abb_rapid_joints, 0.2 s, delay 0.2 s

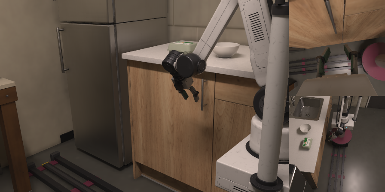R joints 4 19 148 -35 87 86, 495 -177 244, 1 -57 -82, -100 -1 0, 49. Torso joints 126. Camera -282 979 724, 65 -69 -32, -74 -67 -4
MoveAbsJ [4.2,19.3,148.2,-34.9,87.2,86.4], vmax, fine, tool0;
g_MoveTo 48.7;
Set_torso [126.1];

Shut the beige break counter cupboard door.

MoveAbsJ [0.9,17.5,146.3,-35.7,89.2,89.1], vmax, fine, tool0;
